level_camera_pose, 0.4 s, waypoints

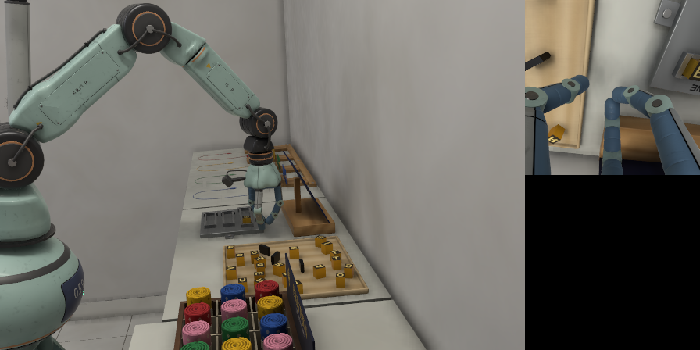R -23 468 1335, 0 100 1, 24 -1 97, 20, tips 0 -38 147, 7 4 147, -7 4 147. Base. Camera 1326, -2 25 97, 100 6 0
R494617584500600501524499597020t500500500i500500500m500500500 B500500500

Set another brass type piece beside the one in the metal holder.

R499617570500600501449500586020i499499500m501500500
